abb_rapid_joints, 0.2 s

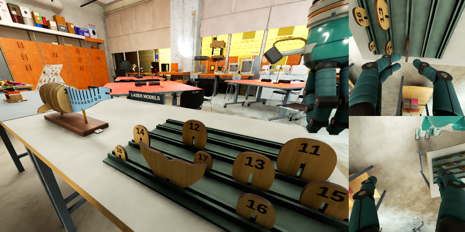R joints 19 147 19 88 -30 109 111, 291 -329 1333, 0 0 -100, 0 100 0, 126, tips 0 -75 146, 12 74 147, -12 74 147. L joints 120 39 -105 85 -58 62 70, 495 12 982, -1 -15 -99, 98 19 -4, 25, tips 0 22 145, 12 -21 146, -12 -21 147. Torso joints 473. Base. Head 41 20. Camera 178 61 1065, 71 62 -34, 66 -75 0
T_ROB_R: MoveAbsJ [19.1,146.8,19.0,87.7,-30.3,109.1,110.9], vmax, fine, tool0;
T_ROB_R: g_MoveTo 126.1;
T_ROB_R: Set_thumb [0.0,-74.9,145.6];
T_ROB_R: Set_index [11.5,73.6,146.7];
T_ROB_R: Set_middle [-11.5,73.6,146.7];
T_ROB_L: MoveAbsJ [119.6,39.2,-105.2,85.0,-58.1,62.3,69.9], vmax, fine, tool0;
T_ROB_L: g_MoveTo 25.4;
T_ROB_L: Set_thumb [0.0,21.8,144.9];
T_ROB_L: Set_index [11.5,-20.8,146.2];
T_ROB_L: Set_middle [-11.5,-20.7,146.6];
Set_torso [472.6];
Set_base [0.0,0.0,0.0];
Set_head [41.2,20.0];

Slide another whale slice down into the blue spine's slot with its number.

T_ROB_R: MoveAbsJ [19.0,146.8,19.0,87.7,-30.3,109.1,110.8], vmax, fine, tool0;
T_ROB_L: MoveAbsJ [118.1,38.9,-105.8,85.9,-59.7,59.9,70.2], vmax, fine, tool0;
T_ROB_L: g_MoveTo 17.1;
T_ROB_L: Set_thumb [0.0,17.8,144.9];
T_ROB_L: Set_index [11.5,-16.8,146.2];
T_ROB_L: Set_middle [-11.5,-15.7,146.6];
Set_base [0.0,0.1,0.0];
Set_head [41.1,20.0];
